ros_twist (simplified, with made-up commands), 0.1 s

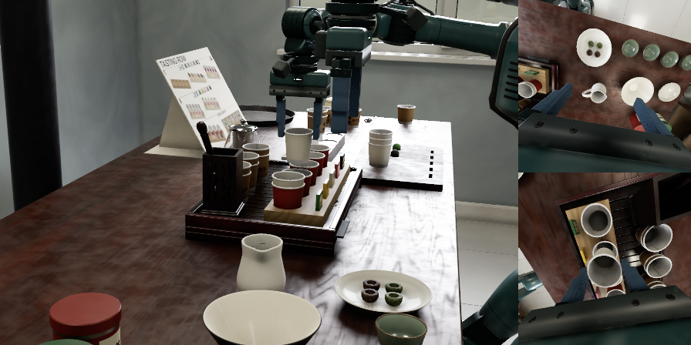R 518 28 193, -1 -1 -100, 100 0 -1, 58. L 381 388 301, 0 0 -100, 0 100 0, 110. Base. Camera 265 1299 476, 24 -93 -27, -97 -26 2

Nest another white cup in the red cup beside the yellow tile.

right_twist: {linear: {x: 0.007, y: -0.004, z: -0.028}, angular: {x: 0.00, y: 0.00, z: 0.00}}
right_gripper: {position: 0.057}
left_twist: {linear: {x: 0.000, y: 0.000, z: 0.000}, angular: {x: 0.00, y: 0.00, z: 0.00}}
left_gripper: {position: 0.110}
cmd_vel: {linear: {x: 0.000, y: 0.000}, angular: {z: 0.00}}
